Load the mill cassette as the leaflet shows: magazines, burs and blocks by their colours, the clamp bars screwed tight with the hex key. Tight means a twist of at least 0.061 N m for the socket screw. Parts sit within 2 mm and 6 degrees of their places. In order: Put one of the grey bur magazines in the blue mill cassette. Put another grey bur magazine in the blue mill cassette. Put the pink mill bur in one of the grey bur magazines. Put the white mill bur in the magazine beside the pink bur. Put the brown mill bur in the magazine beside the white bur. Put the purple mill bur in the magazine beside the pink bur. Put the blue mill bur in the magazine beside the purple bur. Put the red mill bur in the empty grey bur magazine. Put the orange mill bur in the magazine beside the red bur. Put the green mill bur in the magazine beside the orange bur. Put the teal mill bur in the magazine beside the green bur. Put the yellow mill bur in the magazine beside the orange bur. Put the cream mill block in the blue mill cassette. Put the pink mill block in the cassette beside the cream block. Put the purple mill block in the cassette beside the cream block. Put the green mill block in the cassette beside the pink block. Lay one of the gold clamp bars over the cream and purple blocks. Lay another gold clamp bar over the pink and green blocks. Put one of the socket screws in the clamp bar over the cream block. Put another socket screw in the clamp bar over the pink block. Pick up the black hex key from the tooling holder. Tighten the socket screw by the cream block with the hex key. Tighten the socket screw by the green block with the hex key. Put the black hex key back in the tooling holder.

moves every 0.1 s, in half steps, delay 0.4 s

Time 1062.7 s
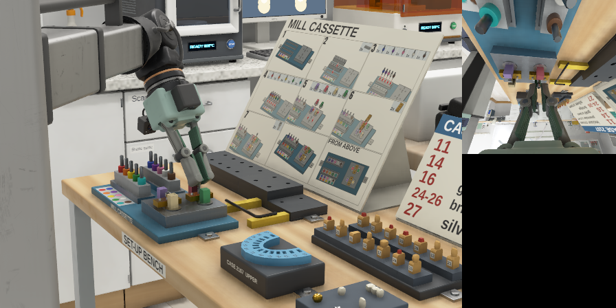C514 R489578526535584458577500564008e463530526

R498508502
R498512502
hold
hold
hold
R500500500
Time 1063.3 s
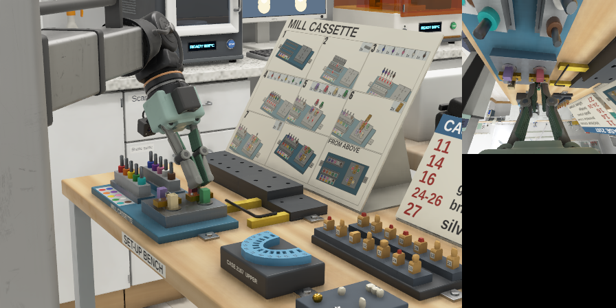C514 R489579526535584458577500564008e463531526

hold
hold
R500500500500500500507
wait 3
R500492500
R500478500
R506470499515502508500
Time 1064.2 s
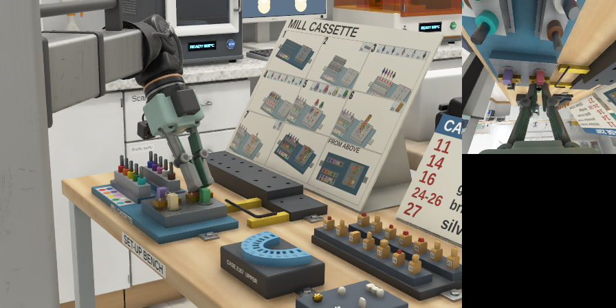C514 R489580527535584458577500564015e463532526

R516474498537506522503
R532488496558508534500
R550502494569510541500
R561516491572512546500
R569524490572514548500
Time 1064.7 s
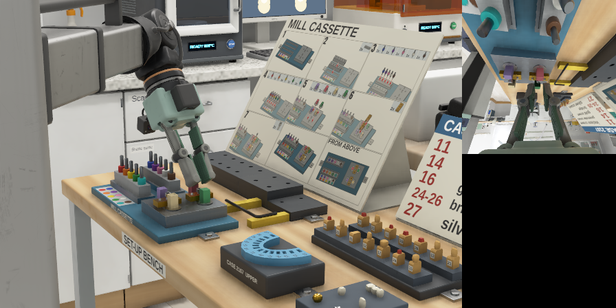C514 R489577527532586461577499563015e466526523

R564532493570514551500
R550540496570512551500
R534538498557510542500
R518526498537506526500
R508514499
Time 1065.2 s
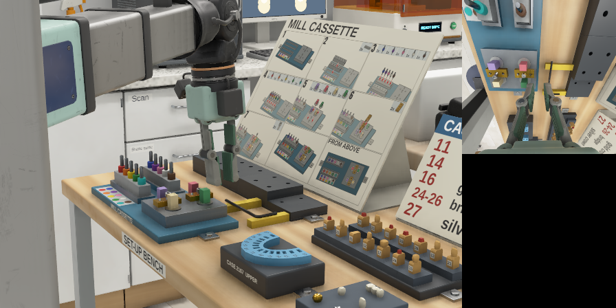C514 R501579525500600506583496555018e492524497

hold
hold
hold
hold
R500508500
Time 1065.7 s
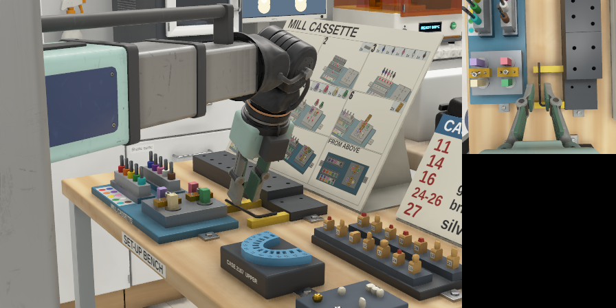C514 R506584525479591537586500550018e504533484

R500516500
R500528500
R500532500
R500526500500502500500
hold
hold
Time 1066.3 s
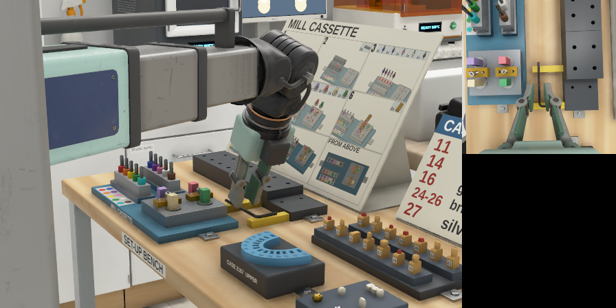C514 R506586525479591537586500550018e504534484

hold
R500500498500500500482
hold
hold
hold
